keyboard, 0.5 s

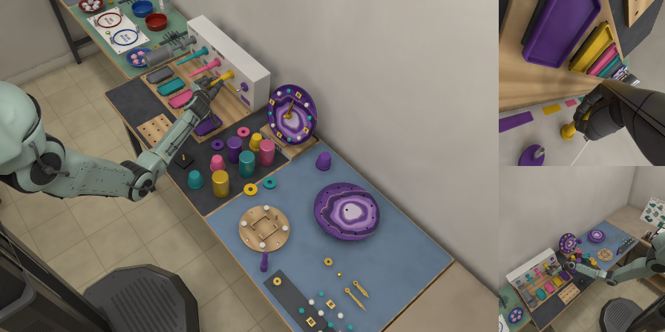R -107 1094 1152, 60 10 79, -72 50 49, 0, tips 20 50 147, 30 61 148, 7 75 152, -13 51 67. Base. Camera 1210, 1 82 57, 100 -1 0

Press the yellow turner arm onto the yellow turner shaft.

> z4 thumb -1 -11 3 index 1 5 1 middle 0 11 3
